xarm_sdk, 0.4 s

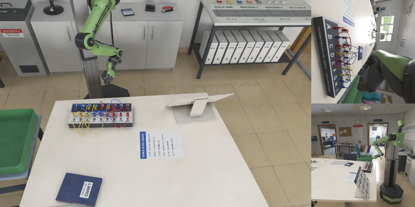R -87 -421 246, -78 -5 -62, 5 -100 1, 12, tips 17 27 107, 17 67 108, 6 43 74, -10 41 66. Base. Camera -252 -1525 1358, 30 56 -77, 92 -38 8
arm.set_servo_cartesian([-87.3, -420.6, 246.3, 179.2, 51.7, 2.6])
arm.set_gripper_position(110)
arm.move_thumb(17.5, 27.5, 106.6)
arm.move_index(17.3, 66.5, 107.6)
arm.move_middle(6.1, 43.3, 74.0)
arm.move_ring(-10.0, 40.5, 66.3)
base.move(0.0, 0.0, 0.0)

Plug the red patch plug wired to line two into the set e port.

arm.set_servo_cartesian([-91.7, -414.0, 253.4, 178.2, 51.4, 0.7])
arm.set_gripper_position(109)
arm.move_thumb(17.2, 27.4, 106.8)
arm.move_index(17.4, 66.6, 107.9)
arm.move_middle(6.1, 44.0, 74.2)
arm.move_ring(-10.0, 40.5, 66.4)
